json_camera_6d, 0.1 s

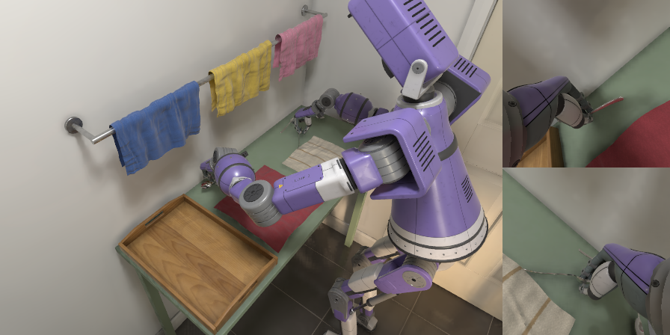R 233 -171 1594, 2 74 68, -86 -34 39, 7, tips 15 35 123, 23 52 125, 6 62 124, -10 41 59. L -138 53 1317, 2 74 67, 66 49 -56, 0, tips 15 -40 124, 23 -53 126, 6 -53 125, -10 -43 56. Base. Camera 972, -2 -74 -68
{"right": {"position": [0.233, -0.171, 1.594], "rotation": [-0.515, 0.587, -0.624, -0.857, -0.336, 0.392], "gripper": 0.007, "thumb": [0.015, 0.035, 0.123], "index": [0.023, 0.052, 0.125], "middle": [0.006, 0.062, 0.124], "ring": [-0.010, 0.041, 0.059]}, "left": {"position": [-0.138, 0.053, 1.317], "rotation": [0.749, -0.459, 0.478, 0.663, 0.494, -0.562], "gripper": 0.000, "thumb": [0.015, -0.040, 0.124], "index": [0.023, -0.053, 0.126], "middle": [0.006, -0.053, 0.125], "ring": [-0.010, -0.043, 0.056]}, "base": [0.000, 0.000, 0.000]}

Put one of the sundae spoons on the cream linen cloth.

{"right": {"position": [0.233, -0.170, 1.594], "rotation": [-0.515, 0.587, -0.624, -0.857, -0.335, 0.392], "gripper": 0.000, "thumb": [0.015, 0.039, 0.122], "index": [0.023, 0.049, 0.124], "middle": [0.006, 0.059, 0.124], "ring": [-0.010, 0.042, 0.057]}, "left": {"position": [-0.138, 0.053, 1.317], "rotation": [0.749, -0.459, 0.478, 0.663, 0.494, -0.562], "gripper": 0.000, "thumb": [0.017, -0.047, 0.122], "index": [0.022, -0.048, 0.124], "middle": [0.006, -0.051, 0.124], "ring": [-0.010, -0.043, 0.056]}, "base": [0.000, 0.000, 0.000]}
